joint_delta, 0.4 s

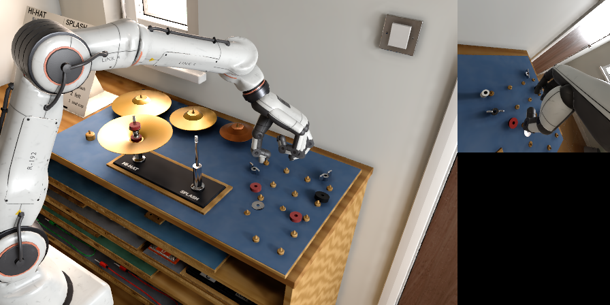R joints 16 19 91 -51 61 37, 642 -261 99, -17 -5 -98, 57 -82 -6, 26, tips 24 33 154, 24 99 157, 9 62 105, -14 57 94, -30 55 85. Torso joints 365. Base. Camera -180 -644 752, 68 45 -58, 56 -83 2

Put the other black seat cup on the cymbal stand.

R539636346434628556501t500501501i500500500m500500500r500500500l500500500 B500500500
